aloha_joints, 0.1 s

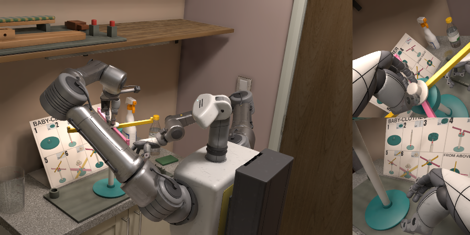R joints 76 86 -87 119 -92 18 -120, 534 -164 100, -6 66 -75, 100 10 0, 46, tips 14 20 134, 26 81 135, 7 82 135, -11 44 71. L joints 128 48 -98 93 -71 53 -144, 562 -55 325, 1 0 -100, -82 57 -1, 18, tips 16 -33 133, 25 -69 135, 4 -65 134, -11 -47 60. Torso joints 637. Base. Camera -482 1005 922, 53 -77 -36, -80 -59 8
[2.236, 0.844, -1.702, 1.620, -1.231, 0.931, -2.507, 0.17, 0.016, -0.033, 0.133, 0.025, -0.069, 0.135, 0.004, -0.065, 0.134, -0.011, -0.047, 0.060, 1.329, 1.497, -1.514, 2.079, -1.605, 0.310, -2.090, 0.44, 0.014, 0.020, 0.134, 0.026, 0.081, 0.135, 0.007, 0.082, 0.135, -0.011, 0.044, 0.071, 0.637, 0.000, 0.000, 0.000]

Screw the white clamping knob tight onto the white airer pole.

[2.239, 0.834, -1.704, 1.613, -1.224, 0.943, -2.500, 0.18, 0.016, -0.033, 0.133, 0.025, -0.070, 0.135, 0.004, -0.066, 0.134, -0.011, -0.047, 0.060, 1.329, 1.499, -1.514, 2.079, -1.602, 0.309, -2.093, 0.44, 0.014, 0.020, 0.134, 0.026, 0.082, 0.135, 0.007, 0.082, 0.135, -0.011, 0.044, 0.071, 0.636, 0.000, 0.000, 0.000]
